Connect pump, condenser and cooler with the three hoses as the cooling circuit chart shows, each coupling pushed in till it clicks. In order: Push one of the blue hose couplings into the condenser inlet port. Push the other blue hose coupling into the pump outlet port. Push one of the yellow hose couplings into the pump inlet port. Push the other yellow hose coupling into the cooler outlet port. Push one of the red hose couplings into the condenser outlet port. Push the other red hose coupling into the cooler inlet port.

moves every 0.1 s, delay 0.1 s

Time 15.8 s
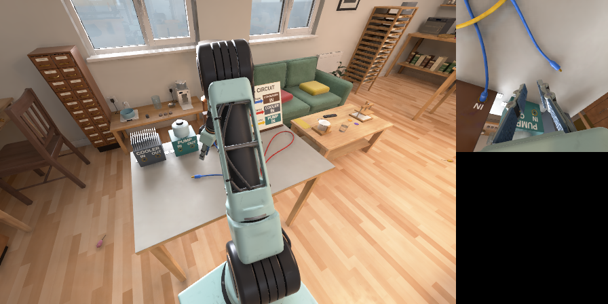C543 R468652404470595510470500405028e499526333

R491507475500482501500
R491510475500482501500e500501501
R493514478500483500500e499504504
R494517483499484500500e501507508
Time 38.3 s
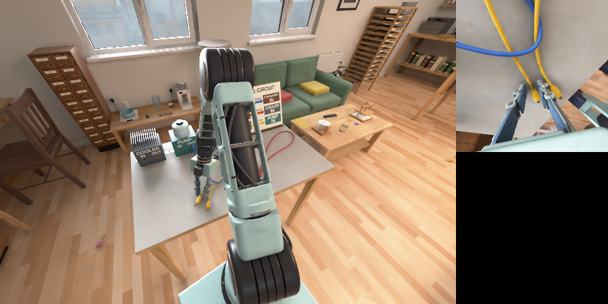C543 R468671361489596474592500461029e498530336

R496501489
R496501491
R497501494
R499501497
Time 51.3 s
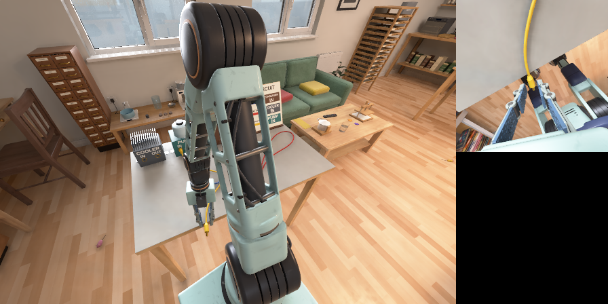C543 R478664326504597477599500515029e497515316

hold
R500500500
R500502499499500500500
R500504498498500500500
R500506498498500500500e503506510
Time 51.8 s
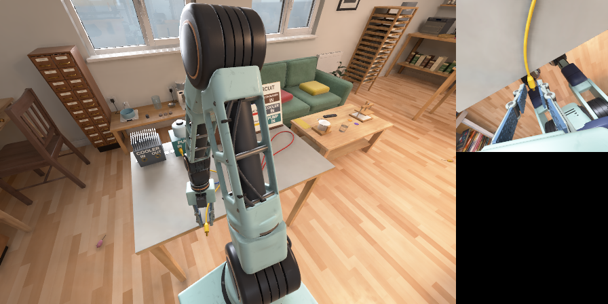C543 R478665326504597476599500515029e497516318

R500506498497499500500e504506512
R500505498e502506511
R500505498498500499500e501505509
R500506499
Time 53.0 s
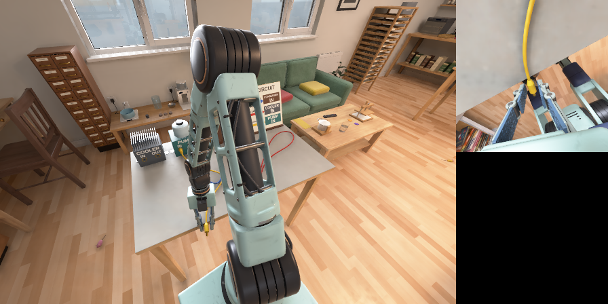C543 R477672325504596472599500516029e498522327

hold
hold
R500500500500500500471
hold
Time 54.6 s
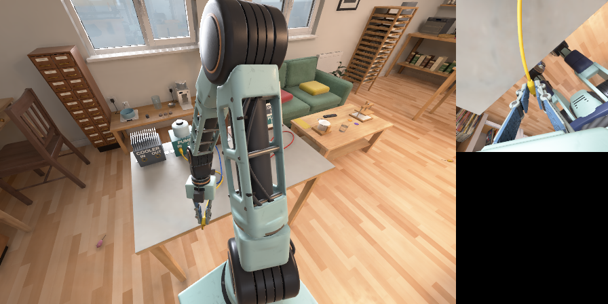C543 R475658328496596472599500485016e504513315

R485486513500519500500
R484490515500519501500
R483493517500519501500
R483495517500519500500
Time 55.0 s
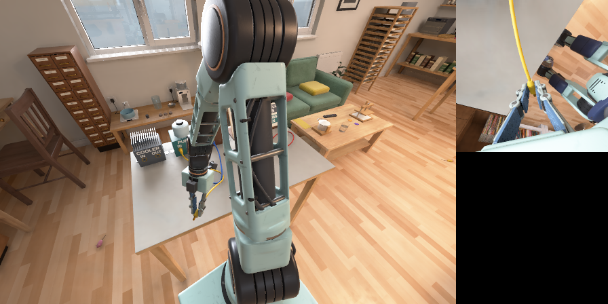C543 R468653334488596475590500457016e504512313

R482497517500519500500
R482499517500519500500
R482500516500519500500
R482500517501519501500
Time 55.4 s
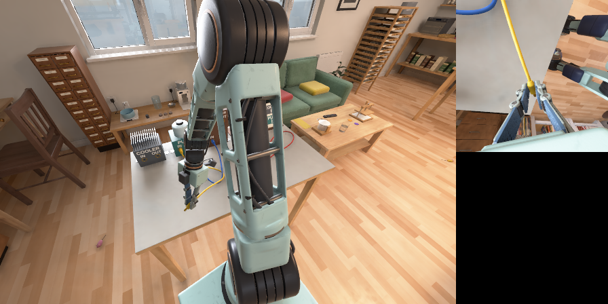C543 R460652341482596478575499433016e502513315

R482499517501520501500
R482499517500520500500
R482500517500518500500
R482500517500518500500
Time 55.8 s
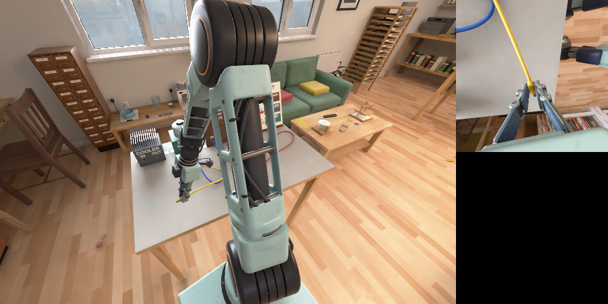C543 R452652349476596485552500415016e500515317

R483500517501519500500
R482500517501519500500
R482500517500519501500
R482500517500519501500
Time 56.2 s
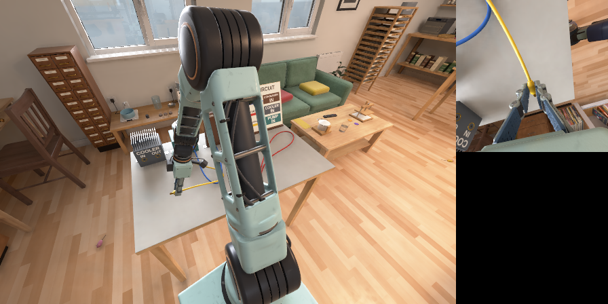C543 R444652357473596492526500403016e495516318

R483499516500519500500
R482499517501519500500
R483500517501519500500
R483500517500519500500
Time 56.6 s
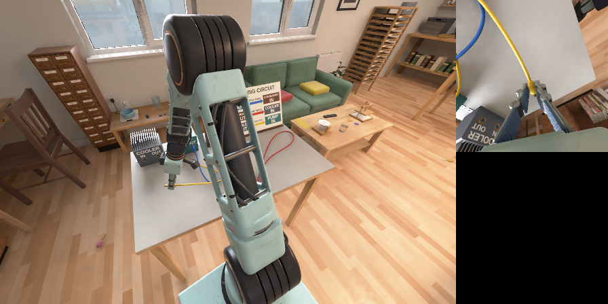C543 R437652364472596501497500400016e489518318

R482500516500519500500
R482500517501519500500e478505494
R482500517501519500500e477506493
R482499517500519500500e478507494
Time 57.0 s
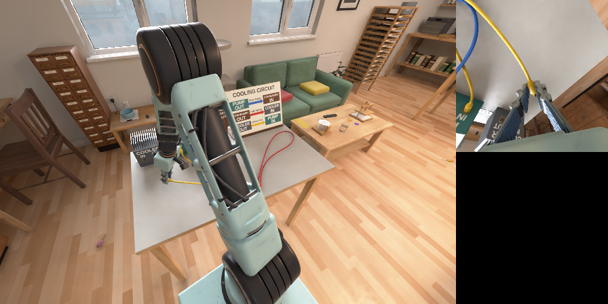C543 R429652372473596509468500405016e480520316

R483500517500519500500e478508494
R483500517500519500500e477509494
R483501516501519500500
R483502517501519500500
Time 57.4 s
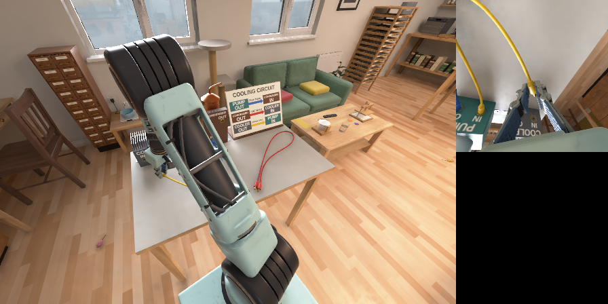C543 R422653379477596516443500418016e470524314

R483503518501519500500
R483503518500519500500
R485505517500519500500
R486508517501520500500
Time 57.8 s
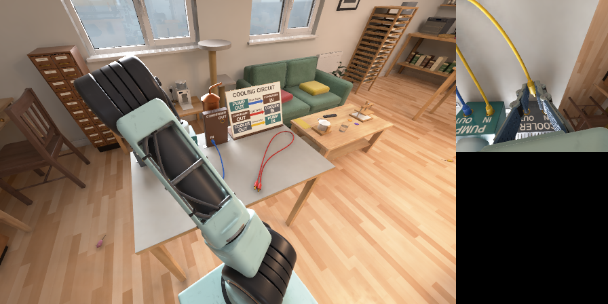C543 R415654387483596521422500438016e459532312

R488511517501519500500
R490513517501516501500
R492513517500512501500
R493510519
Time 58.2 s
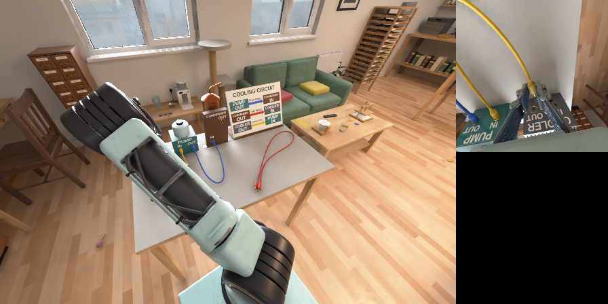C543 R410659395488596525409500459016e450542313

R494506516
R497503508501500500500
R499501502
hold
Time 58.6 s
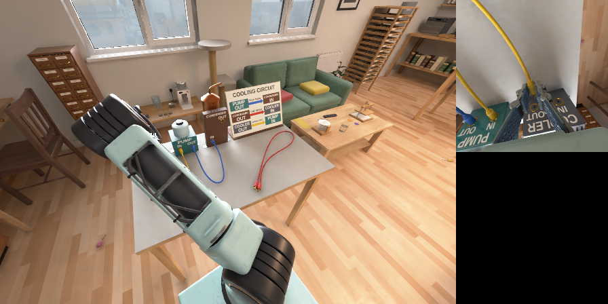C543 R408661399489596526409500460016e449545315

hold
R500499505500501500500
R500499509
R502500512
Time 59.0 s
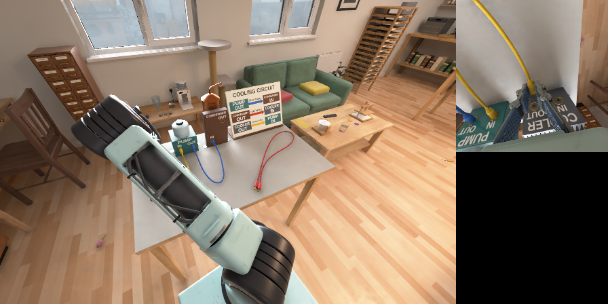C543 R408661401489596526408500460016e449547316

R502500513500501501500
R500499513
R498499513501501501500
R497500510
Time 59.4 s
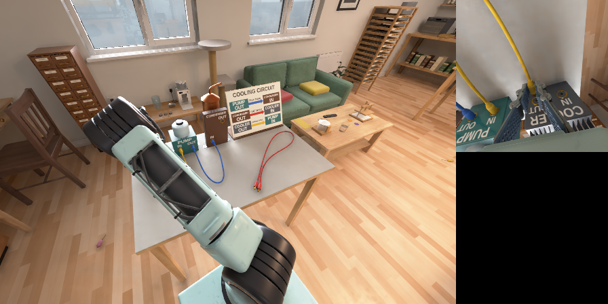C543 R408661407488596527408499461016e449549320

R497500509
R497500508
R497500508
R496499508
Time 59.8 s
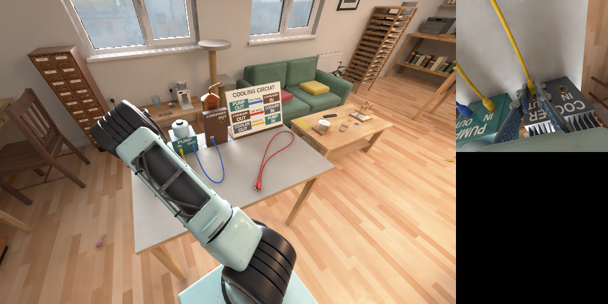C543 R407661410488596527408499462016e449552322

R497499510
R496499511
R496498511503500501500
R496498512
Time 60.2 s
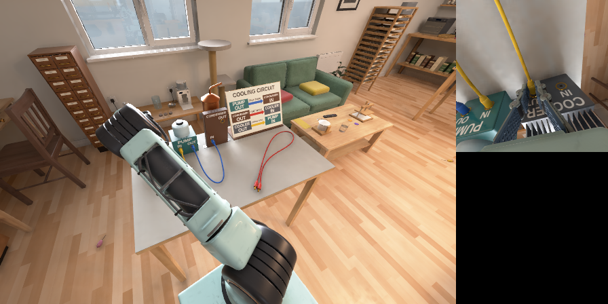C543 R406661412489596526408500461016e449554324

R495497514
R494497516
R495497514504501502500
hold
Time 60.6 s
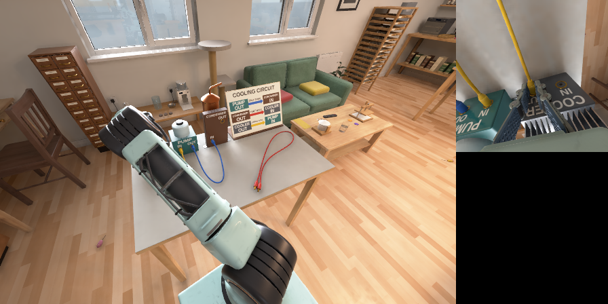C543 R405661414489596526408500461016e449556326

hold
R497498508502501501500
R499499502501501500512
R499500501
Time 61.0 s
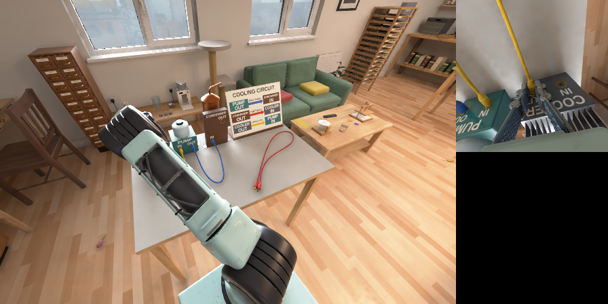C543 R405661413489596527408500461019e449555324

hold
hold
R501498499
R504490495e500490493
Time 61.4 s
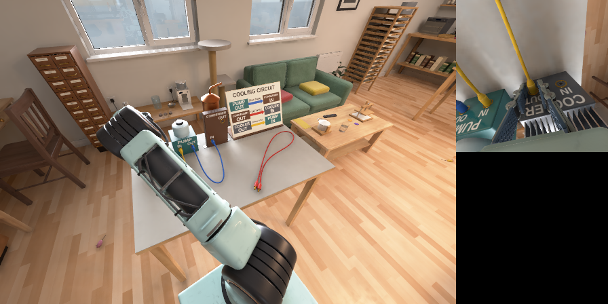C543 R405661413489596527407500462029e449555324

R508482490500498500500e504480489
R516478486500493500500e512470489
R524481485500488500500
R530486486499485500500
